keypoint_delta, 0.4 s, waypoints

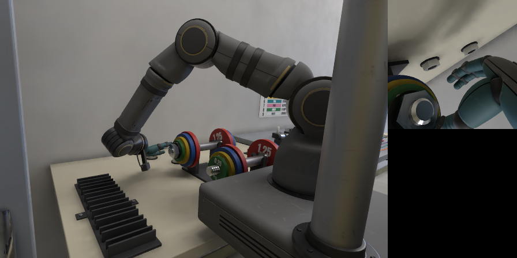R -87 203 744, 81 0 58, -51 47 72, 50, tips 7 12 104, 21 74 105, 5 75 106. Base. Camera 301, 1 18 98, 100 -4 0

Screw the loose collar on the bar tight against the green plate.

R525503470507493491494505509t505487500i500500500m500500500 B500500500
